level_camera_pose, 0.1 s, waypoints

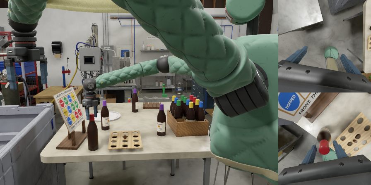R -305 444 1398, 0 100 0, 57 0 82, 55. L -372 122 764, 0 100 0, 44 0 90, 110. Base. Camera 667, 0 20 98, 100 1 0
R424611599500600500557500582055 L407530441500600500544500590110 B500500500

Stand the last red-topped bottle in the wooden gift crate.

R424614599500600500558500581055
